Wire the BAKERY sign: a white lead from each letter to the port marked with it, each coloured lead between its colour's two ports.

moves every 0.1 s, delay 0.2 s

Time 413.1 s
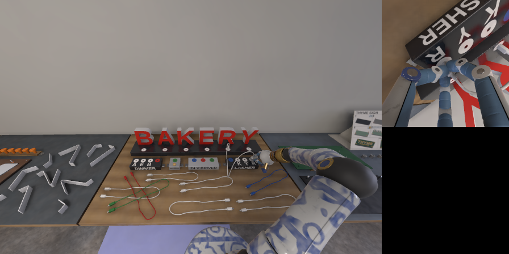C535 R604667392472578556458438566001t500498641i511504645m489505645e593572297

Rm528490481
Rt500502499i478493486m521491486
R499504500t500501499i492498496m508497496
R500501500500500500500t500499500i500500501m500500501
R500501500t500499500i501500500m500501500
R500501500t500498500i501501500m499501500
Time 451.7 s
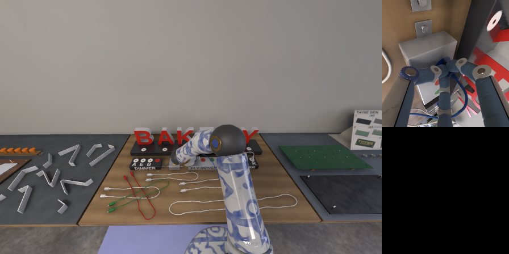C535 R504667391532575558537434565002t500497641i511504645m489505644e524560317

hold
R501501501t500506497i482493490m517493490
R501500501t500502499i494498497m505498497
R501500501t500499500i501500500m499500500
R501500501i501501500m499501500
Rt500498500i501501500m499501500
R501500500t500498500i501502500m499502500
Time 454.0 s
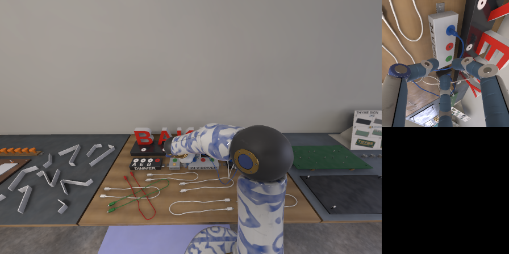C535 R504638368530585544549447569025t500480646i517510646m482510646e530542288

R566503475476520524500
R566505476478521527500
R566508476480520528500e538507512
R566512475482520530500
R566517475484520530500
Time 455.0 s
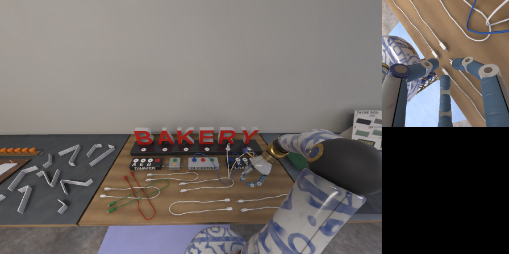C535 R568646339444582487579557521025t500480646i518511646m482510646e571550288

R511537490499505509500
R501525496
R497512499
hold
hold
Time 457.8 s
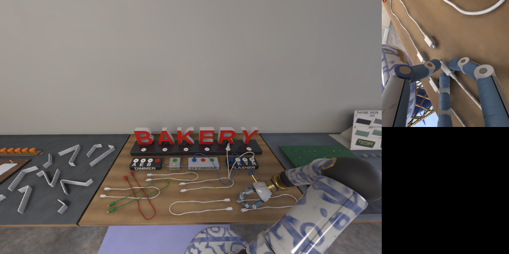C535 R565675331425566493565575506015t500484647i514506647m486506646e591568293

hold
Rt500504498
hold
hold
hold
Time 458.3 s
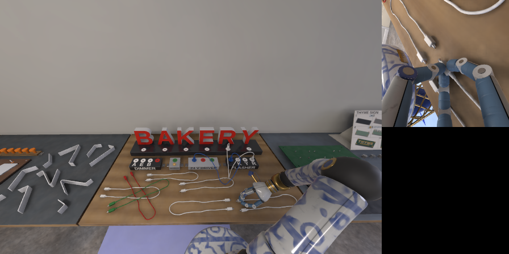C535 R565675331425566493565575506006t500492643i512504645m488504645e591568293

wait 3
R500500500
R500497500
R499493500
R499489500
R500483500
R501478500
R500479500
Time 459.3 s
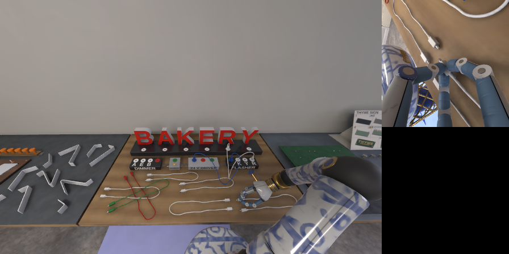C535 R565672331425566493565575506006t500492643i512504645m488504645e590566292

R500484500
R500492500
hold
hold
hold
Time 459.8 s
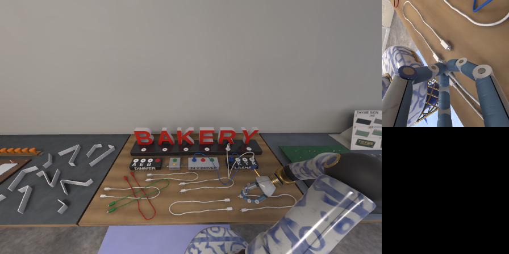C535 R565663331425566493566575506006t500492643i512504645m488504645e585560290

R503495505500496497500t500504498i486495492m514495492
R507489510500492493500t500509495i480492488m520492488
R511482517502485487500m520492487
R514478522505478482500i480493488
R514477525507473479500e475487506
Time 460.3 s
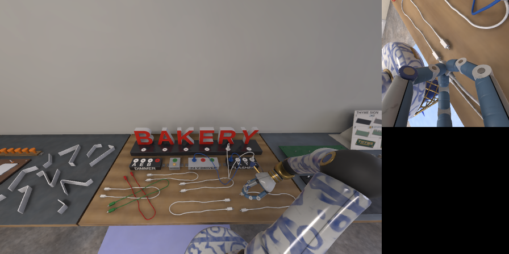C535 R567660334430571487570571512004t500494642i511503645m489503645e583559291

R514479525509472478500m520493488
R514483524512471479500
R512485524515470480500
R512488523517471481500
R512491522519471483500t500506497i480494488
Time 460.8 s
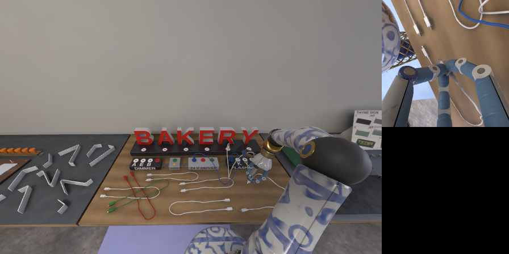C535 R576649346472593477573537558004t500494642i511503645m489503645e571553294

R512493523520470485500
R513494523522470487500m520494488
R513496524523471490500
R514498524524471493500
R515500526525470496500i479494488
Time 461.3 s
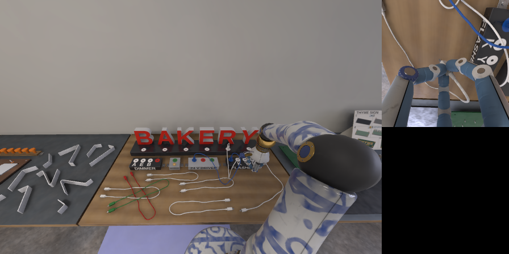C535 R584645359504600507535492593003t500494642i511503645m489503645e561546287

R516502528525471498500e532507482
R516508532525471501500m521494488
R515515536524472503500m521494487
R509523537519480504500
R503529534511489503500
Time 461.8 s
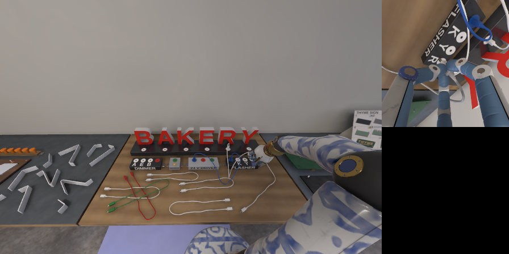C535 R591646376493587549484451585003t500494642i511503645m489503645e572548279

R498529527505496502500
R497524519502499501500
R498516511
R498509506t500508496i480492488m520492488
R499505502
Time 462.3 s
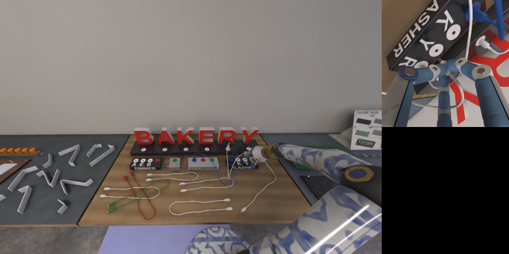C535 R591658391482579559473439574003t500494642i511503645m489503645e593566286

hold
Rt500508495
Rm520491487
Rt500510494i477490485m523490485
R500504500t500511493i476489483m524489483
R499507500499500500500t500512493i475489483m525489483
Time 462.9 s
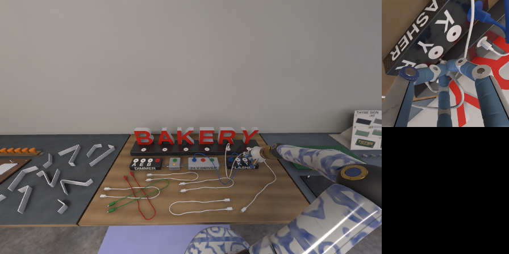C535 R591659392482579559473439574003t500495642i511503645m489503645e593566287

R499509501
R499508501499501499500
R500505500499501499500
hold
R500501500
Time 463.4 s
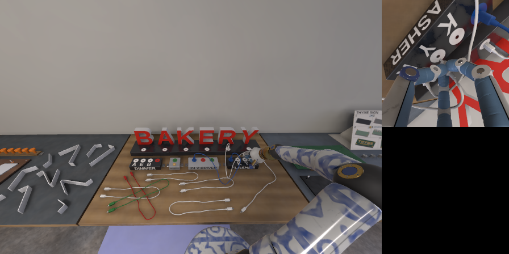C535 R591662392483580558473439575002t500495642i511503645m489503645e593567288

hold
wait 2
R500502500
R500503500
R500504500
R500505500
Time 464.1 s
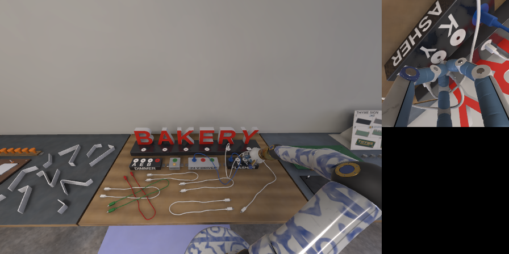C535 R591662392483580558473440576002t500495642i511503645m489503645e593567289

R500506500
R500507500
R500507500
R500508500
R500509500
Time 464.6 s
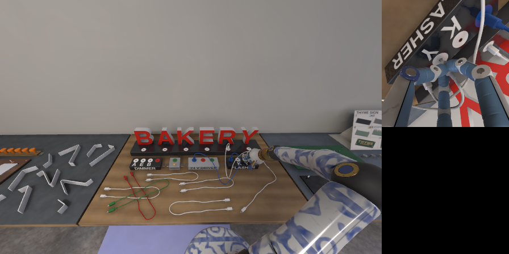C535 R591664392484580558473440575002t500496642i511503645m489503645e593568289

R500510500
R500510501
hold
hold
hold
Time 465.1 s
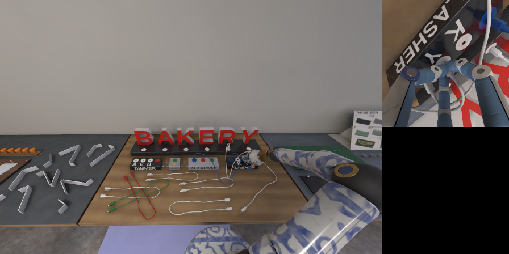C535 R591666392483580558474440575002t500497642i511504645m489503645e594569290

R499508501
R499510501
hold
hold
hold
R500504501t500506496i478489485m522490485
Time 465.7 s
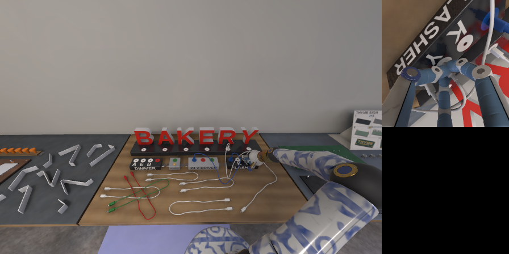C535 R591667392484580558474440575000t500498641i511504645m489504645e594569290

R500501500t500496501i488496493m511496493
R500501500t500486505i502504500m498504500
R500501500500500500500t500483505i507507501m493507501
Rt500483505i507508502m493508502
R500500500t500491502i507507502m493507502
Rt500492503i502502501m495506502
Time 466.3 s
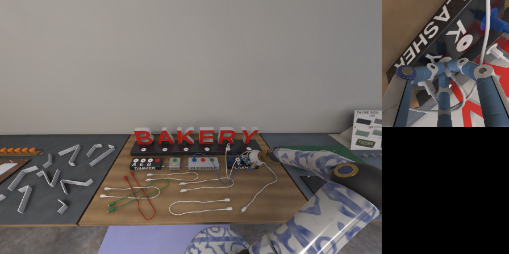C535 R591666391483580558474440575012t500487645i513506645m487505645e594569290

Rt500492503m496505501
R501500499t500491503
R501498497t500490504i499499500
R502494495t500490504
R503490492m500501500
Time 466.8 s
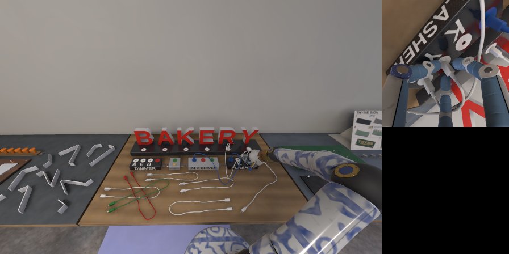C535 R591666391483580558474440575025t500483645i518511647m481512647e594568289

R503482488m500499500
R505474483t500503499m501499500
R507464476t500505498m502497500
R508458470498502500500t500505498
R503458464488510498500t500503499
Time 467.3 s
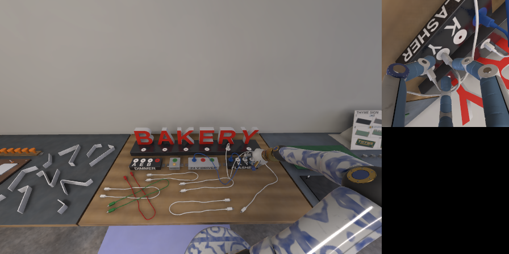C535 R593657386484580558474440575031t500474649i518510647m480513647e592563282

R497464461477519496500
R491476461471525497500
R490488463470527499500
R490497465469528501500
R489502467469527503500
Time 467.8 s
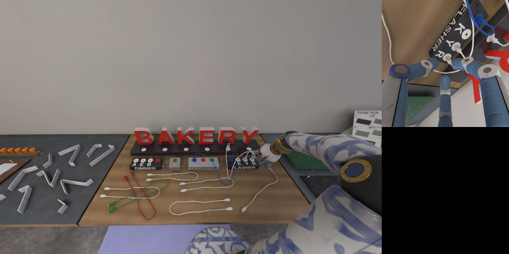C535 R594639367498593537492463593026t500479647i518510647m482510647e568545276

R490507469469527507500
R491512469469527510500
R492518471471527513500e529523528
R491522471472527515500e533527525
R492528472474526518500
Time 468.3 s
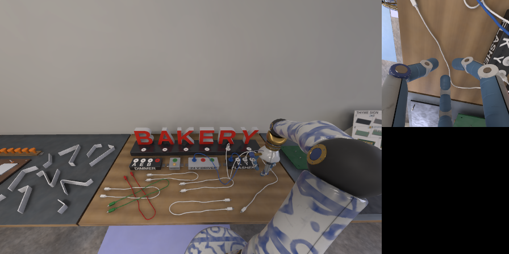C535 R587641346490597480542523588025t500479647i518510647m482510647e569550289

R492534473476526520500
R492540475480524521500
R491542478485521519500
R491534486491513512500
R493523492
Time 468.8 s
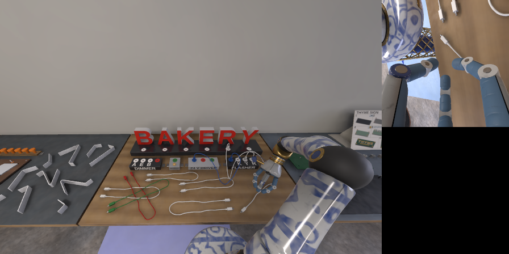C535 R582654333449575457558566548025t500479647i518510647m482510647e584564297

R496512497
hold
hold
R500501500500500500500
R499501500
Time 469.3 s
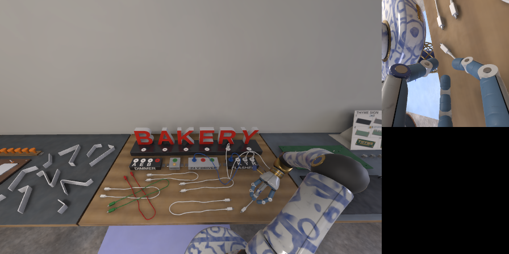C535 R579665328437565458555576536025t500479647i518510647m482510647e591571299

R495504498
R490507495
R482511490
R476515488
R477516489
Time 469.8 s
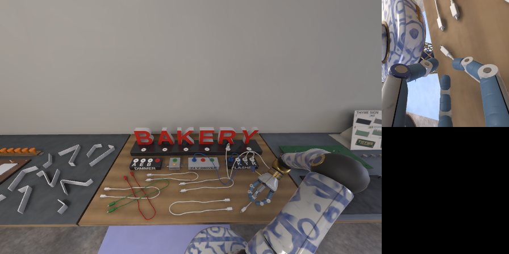C535 R576666327437565458555576536025t500479647i518510647m482510647e590571299

R483515491
R490513494e503501498
R494510496
R496507498
R498505499
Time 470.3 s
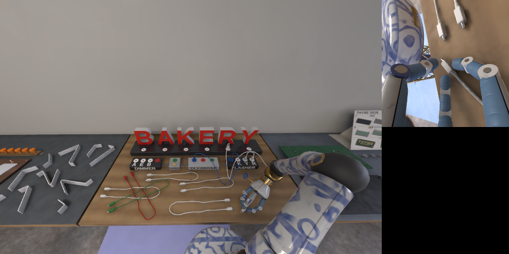C535 R566674322437565458555576536025t500479647i518510647m482510647e590570299

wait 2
R499502500m500501500
hold
Rt500503500i498500500m503500500
R500502500t500505500i496499500m505498500
R500503500t500505500
Rt500506500i496499500m505498500
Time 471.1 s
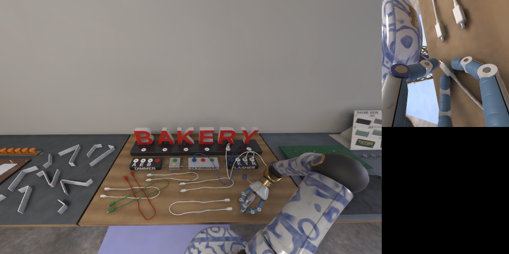C535 R565675322437565458555576536022t500481647i517509646m483509646e590571299

Ri496499501
Rt500503499i497499499m504499499
Rt500504497i493497496m507497496
Rt500501500i497500500m502500500
Rm502500500
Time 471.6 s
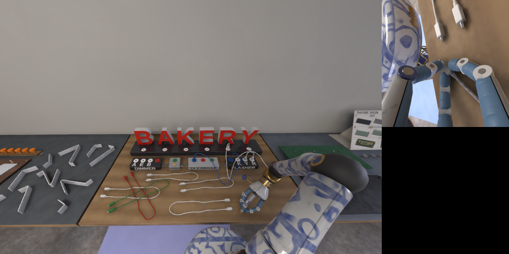C535 R566675322437565458555576536011t500488646i513506647m487506647e590571299

hold
Ri497501500m503501500
R500502499i496501499m504500499
hold
R500500500m505501499
R500497500i495501499
R499493500m505501498
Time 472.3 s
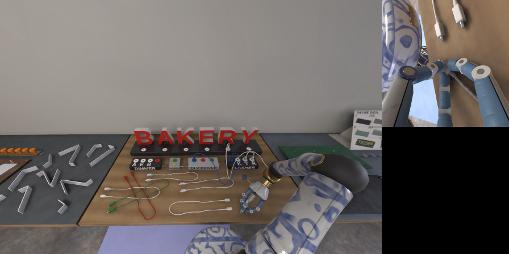C535 R566675322437565458555576536010t500488647i512505647m488506647e590571299

R499489500i495500498
R500483500m506499498
R500478499i494500497m506499497
R500479499
R500485500i494499497
